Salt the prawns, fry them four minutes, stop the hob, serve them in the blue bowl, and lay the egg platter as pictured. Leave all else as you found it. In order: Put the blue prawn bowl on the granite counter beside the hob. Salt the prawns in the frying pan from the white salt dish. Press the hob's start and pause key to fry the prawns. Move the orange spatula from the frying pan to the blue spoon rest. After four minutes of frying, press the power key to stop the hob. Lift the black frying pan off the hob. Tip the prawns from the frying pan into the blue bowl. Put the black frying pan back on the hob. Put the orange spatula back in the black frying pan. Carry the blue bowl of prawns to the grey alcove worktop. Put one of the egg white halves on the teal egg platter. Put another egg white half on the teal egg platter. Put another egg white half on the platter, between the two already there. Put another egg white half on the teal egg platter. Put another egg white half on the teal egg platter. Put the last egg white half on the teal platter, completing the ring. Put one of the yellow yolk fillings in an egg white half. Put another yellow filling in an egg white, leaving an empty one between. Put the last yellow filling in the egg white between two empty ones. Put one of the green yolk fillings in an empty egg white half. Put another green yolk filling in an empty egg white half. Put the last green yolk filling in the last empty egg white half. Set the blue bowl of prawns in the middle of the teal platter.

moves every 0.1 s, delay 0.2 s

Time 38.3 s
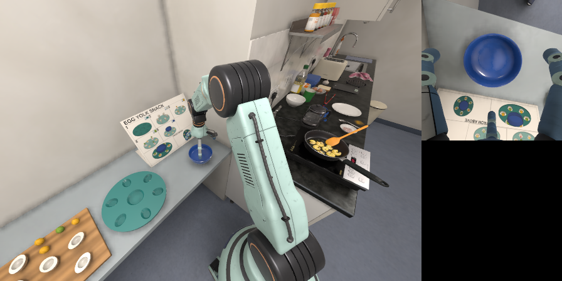C544 R480647386500600500417500444142t500407640i580546640m420546640e510534322 E464544

E415474
E448484
hold
hold
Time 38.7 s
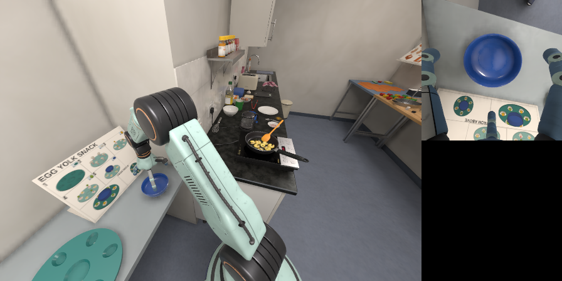C537 R418650364500600500447500415142t500407640i580546640m420546640e472537317 E440537

hold
hold
hold
hold
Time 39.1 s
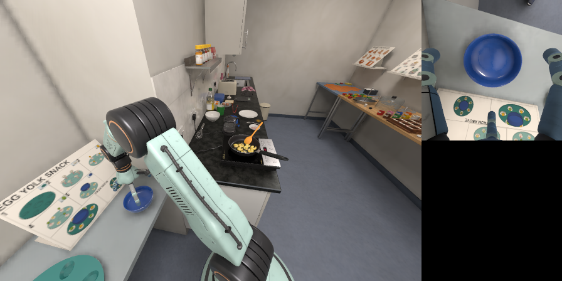C535 R407650357500600500454500411142t500407640i580546640m420546640e464538314 E435536

R499515499
R499529499
R499535500
R499533500
R500530499
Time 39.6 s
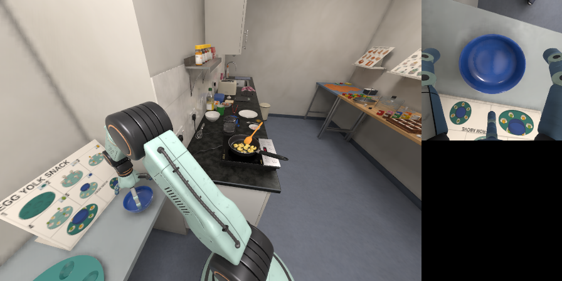C535 R407659356500600500454500411142t500407640i580546640m420546640e462540316 E435536

R500525499
R500515500
hold
R500500500
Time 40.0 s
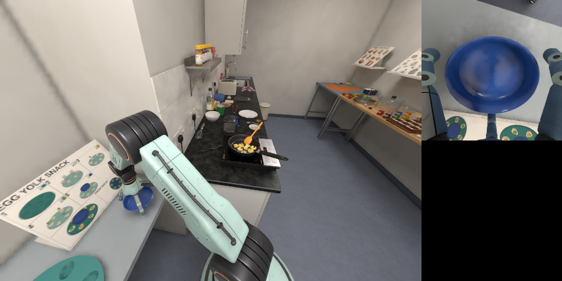C535 R407671356500600500454500411142t500407640i580546640m420546640e457547319 E435536

Rt500507504i496498503m504498503
Rt500513507i490495507m510495507
Ri490494506m510494506
Rt500508503i490494504m510494504
Rt500505500i490494501m510494501
